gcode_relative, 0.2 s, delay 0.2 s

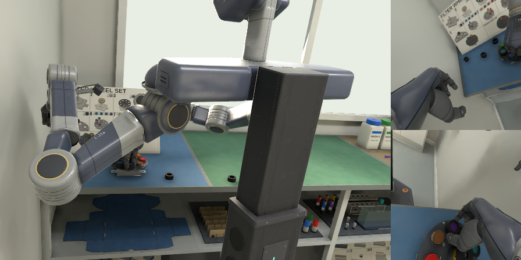R 448 172 63, -1 0 -100, -70 72 1, 17, tips 16 24 124, 15 67 125, 7 45 62, -10 43 56, -22 42 51. L 373 420 216, 0 1 -100, -100 0 0, 26, tips 15 -18 125, 15 -75 125, 7 -43 74, -10 -40 66, -22 -39 60. Base. Camera -666 556 613, 82 -48 -32, -47 -88 11

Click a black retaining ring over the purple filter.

T1 G91 G1 X-0.2 Y-0.6 Z2.1 A0.0 B0.0 C0.0 S28.0
T1 M100 (thumb) -0.2 -8.6 0.2
T1 M100 (index) -0.1 6.9 0.1
T1 M100 (middle) 0.0 -0.2 2.4
T1 M100 (ring) 0.1 -1.0 1.3
T1 M100 (little) -0.3 -1.0 1.2
